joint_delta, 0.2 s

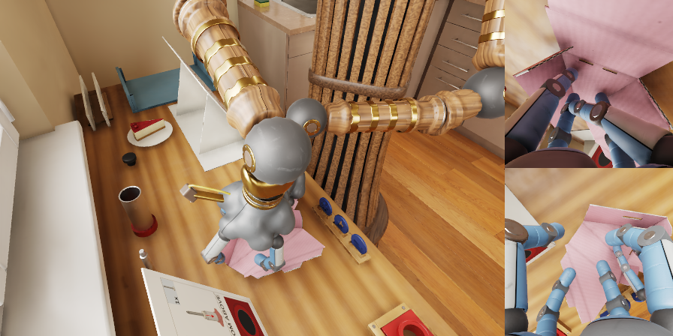R joints 6 73 -98 53 75 -89 -105, 775 -41 134, -9 -26 -96, -91 42 -2, 73, tips 0 -60 179, 45 0 179, -1 33 190, -45 0 179. L joints 31 32 -85 93 24 -74 21, 647 -71 29, 31 -24 -92, -74 55 -39, 0, tips 0 -28 160, 32 -5 190, -1 -37 191, -32 -3 189. Torso joints 548. Base. Camera 1064 135 646, -64 -34 -69, -44 90 -4

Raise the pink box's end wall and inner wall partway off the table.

R483501497482494495514499t500500500i500500500m500500500r500500500 L497498501489501509497500t500499499i500500500m500504499r499500500 B500500500
